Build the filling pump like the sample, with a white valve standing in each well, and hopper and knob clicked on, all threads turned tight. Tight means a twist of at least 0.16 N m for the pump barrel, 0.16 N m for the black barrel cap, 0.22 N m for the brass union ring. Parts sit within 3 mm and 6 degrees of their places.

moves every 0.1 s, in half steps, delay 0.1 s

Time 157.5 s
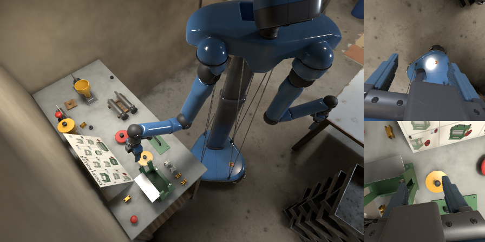C559 R438786357482597484435501576064e508765407 L722801427509600501463504407094e642771419

B541533512
R499498502 B542533512
B541533513
B540532512
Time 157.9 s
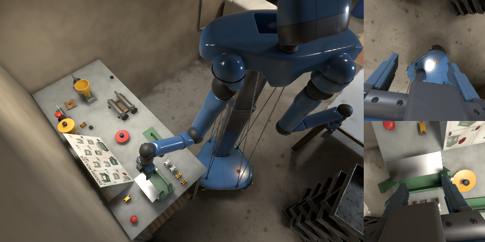C559 R456786332482597483433500574064e523765385 L737801413509600501466504406094e657771403

B539531512
B538530511
B536528511
B534526510
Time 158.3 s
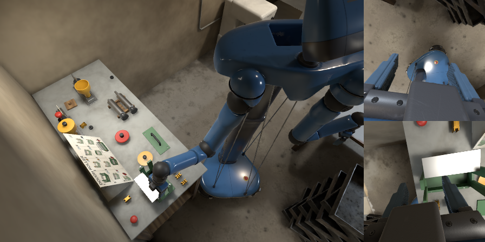C559 R475786307483597483430500571064e543765360 L753801399508600502470504405094e675771384

B530524509
B527521508
B524518507
B520515506
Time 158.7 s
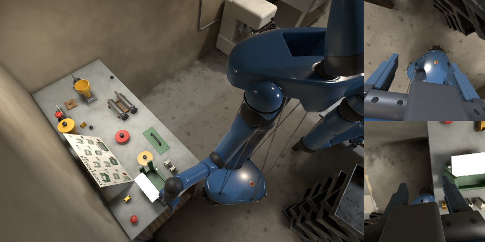C559 R487786293483597482428500569064e552765349 L763801391508600502473504404094e683771375

B516513505
B512509503
B508506502
hold
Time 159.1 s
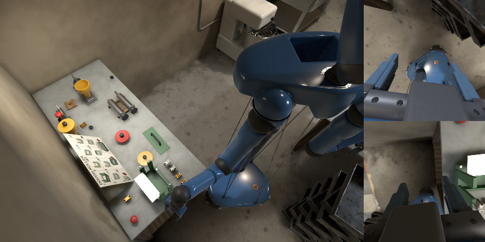C559 R494786284483597482427500568064e559765339 L769801386508600502474504404094e691771368

hold
hold
hold
hold
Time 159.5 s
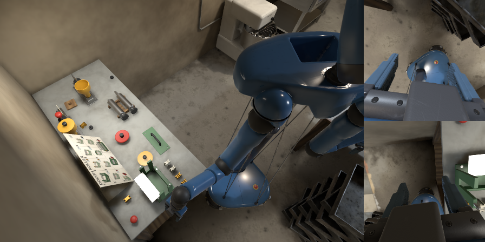C559 R493786285484597482427501568064e559765340 L768801387509600502474504404094e691771368

hold
hold
R500506500e500506500 L500506500e500506500
R499518502e500518500 L499518502e500518500
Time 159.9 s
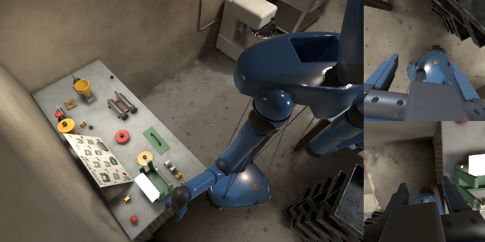C559 R494786284484597482427500568064e559765339 L768801386508600502474504404094e691771368

R499532502e500532500 L499532502e500532500
R500544500e502540501 L500542500e498540499
R500550500e504542502 L500548500e496542498
R500546500e502542501 L501548498e496540498
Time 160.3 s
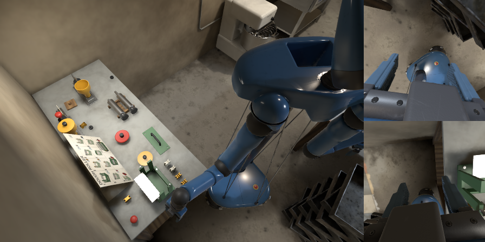C559 R494795285484597482427501568064e560772340 L768810387508600502474504404094e690777368

R500540500e500540500 L500542500e498540499
R500538500e500540500 L500538500e500540500
R500538500e500540500 L500538500e500540500
R500538500e500540500 L500538500e502540501
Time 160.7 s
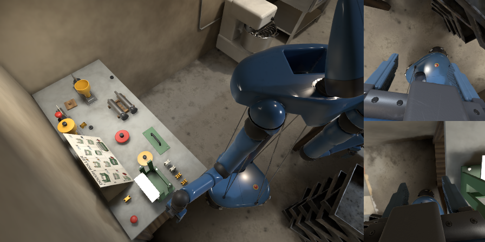C559 R494805285484597482427501568064e560783340 L768821386508600502474504404094e690789368

R500538500e500540500 L500538500e500540500
R500538500e500540500 L500538500e500540500
R500540500e500540500 L500540500e500540500
R500538500e500540500 L500538500e500540500
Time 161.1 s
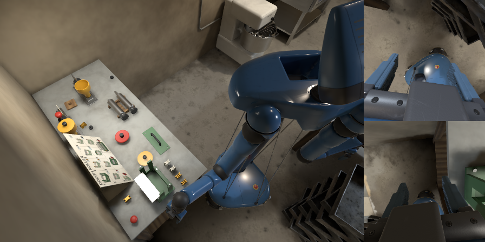C559 R494813284484597482427501568064e560790340 L768828386508600502474504404094e690796368

R500530500e496538498 L500530500e504540502
R500516500e495528496 L500518500e506530501
hold
hold
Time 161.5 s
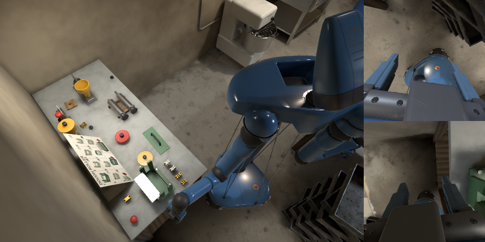C559 R494819284484597482427501568064e559798339 L768834386508600502474504404094e691804368

hold
L499500502
hold
R484504497499506502500 L500500500
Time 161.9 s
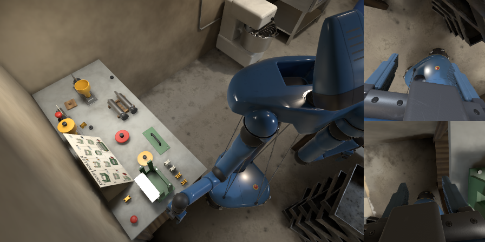C559 R494819284484597482427501568064e559798339 L768834387508600502474504404094e691804368

R451510491497520503500
R423514485497530503500
R411516483497534505500
R409516487497534507500
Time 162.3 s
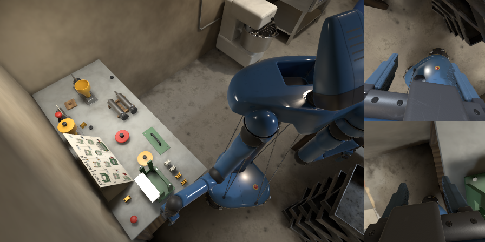C559 R479821282477596484442500582064e552794335 L768834386508600502474504404094e691804368

R409516491495536506500
R409514498497536507500
R409514502497536507500
R407516506498536508500
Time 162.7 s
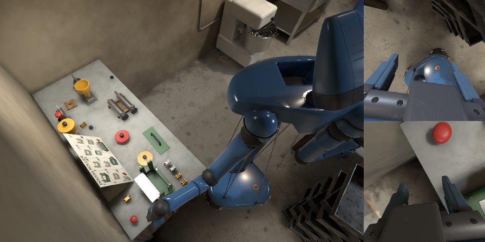C559 R459825281469595489466500594064e541787331 L768834386508600502474504404094e691804368

R406518508498536508500
R410518509498534508500
R416518510499532506500
R438514507499524506500
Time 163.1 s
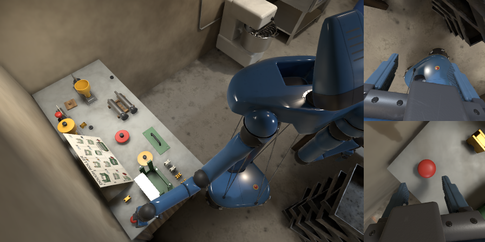C559 R439829283463593497492500600064e529776326 L768834386508600502474504404094e691804368

R471506502
hold
hold
hold
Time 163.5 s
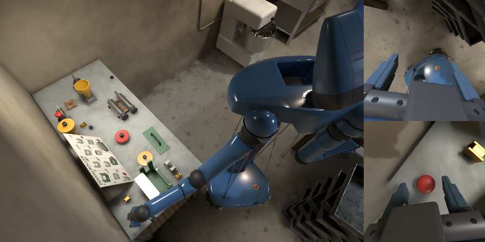C559 R435830283461592499496500600064e526773325 L768834386508600502474504404094e691804368

R499534502500500500494
R499566502
R499554502
R500526500
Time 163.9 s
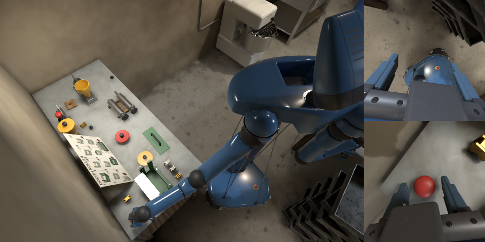C559 R435839283461592499496500600058e526773324 L768834386508600502474504404094e691804368

hold
hold
R502498501500500500473
hold
